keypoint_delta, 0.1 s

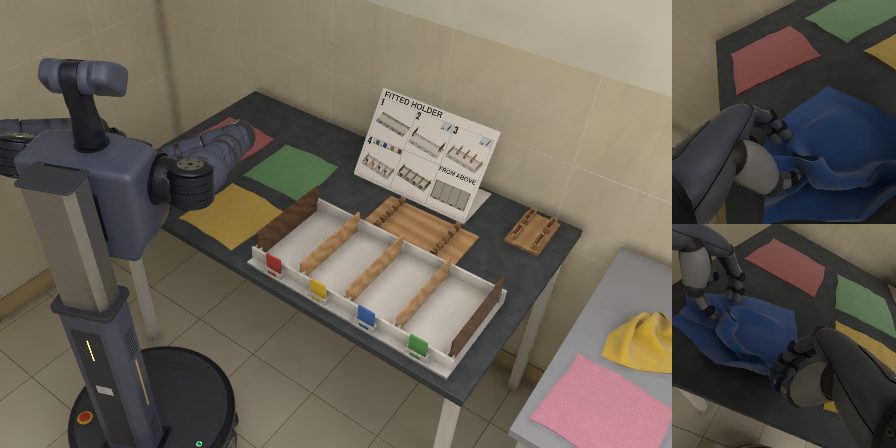R -529 1298 1604, -20 97 16, 61 0 79, 0, tips 17 44 122, 23 60 126, 6 58 125, -10 43 56, -22 41 51. L -586 1312 1751, 24 95 -20, -63 0 -77, 40, tips 15 -19 124, 24 -75 125, 6 -75 125, -10 -40 66, -22 -39 60. Base. Camera 1336, 2 66 75, 100 -2 0

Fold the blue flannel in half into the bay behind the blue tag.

R500500500503500504497500496t501512495i498488496m499491496r500500500l501500500 L500498501498500496504500503t500500500i500500500m500500500r500500500l500500500 B500500500
